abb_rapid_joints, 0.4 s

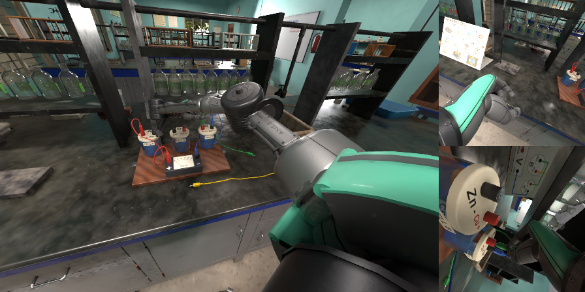R joints 101 25 -118 54 42 -94 31, 624 -419 175, -41 -83 -38, 90 -43 -3, 0, tips 9 37 125, 16 53 126, 6 45 63, -10 43 57, -22 42 51. L joints 4 42 31 128 73 -83 46, 430 298 222, 18 -69 -70, -97 -25 0, 16, tips 15 -25 124, 15 -69 126, 6 -44 74, -10 -40 66, -22 -39 60. Torso joints 289. Base. Head -41 33. Camera 100 -56 480, 59 -55 -59, -65 -76 5
T_ROB_R: MoveAbsJ [101.1,25.5,-118.2,53.8,41.7,-94.2,31.3], vmax, fine, tool0;
T_ROB_R: g_MoveTo 0.0;
T_ROB_R: Set_thumb [9.5,37.3,124.6];
T_ROB_R: Set_index [16.3,52.7,126.0];
T_ROB_R: Set_middle [6.4,45.3,63.4];
T_ROB_R: Set_ring [-10.4,42.6,56.6];
T_ROB_R: Set_little [-21.7,41.5,51.5];
T_ROB_L: MoveAbsJ [3.9,41.7,31.4,128.1,73.3,-82.9,45.6], vmax, fine, tool0;
T_ROB_L: g_MoveTo 15.8;
T_ROB_L: Set_thumb [15.5,-25.5,124.1];
T_ROB_L: Set_index [15.3,-68.8,125.6];
T_ROB_L: Set_middle [6.2,-43.8,73.8];
T_ROB_L: Set_ring [-9.8,-40.4,66.1];
T_ROB_L: Set_little [-21.6,-39.2,59.8];
Set_torso [289.4];
Set_base [0.0,0.0,0.0];
Set_head [-40.9,33.1];

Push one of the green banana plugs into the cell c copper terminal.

T_ROB_R: MoveAbsJ [100.4,25.6,-118.2,54.1,42.2,-93.8,31.6], vmax, fine, tool0;
T_ROB_R: Set_thumb [17.3,58.2,117.3];
T_ROB_R: Set_index [19.9,32.7,118.1];
T_ROB_R: Set_middle [6.4,45.3,63.3];
T_ROB_R: Set_ring [-10.6,42.8,56.3];
T_ROB_R: Set_little [-21.3,41.5,51.4];
T_ROB_L: MoveAbsJ [4.3,42.0,30.8,128.0,73.1,-82.8,46.0], vmax, fine, tool0;
T_ROB_L: Set_thumb [15.6,-25.0,124.0];
T_ROB_L: Set_index [15.9,-68.1,125.6];
T_ROB_L: Set_middle [6.2,-43.9,74.0];
T_ROB_L: Set_ring [-9.8,-40.6,65.7];
T_ROB_L: Set_little [-21.5,-38.9,59.1];
Set_head [-40.9,33.0];
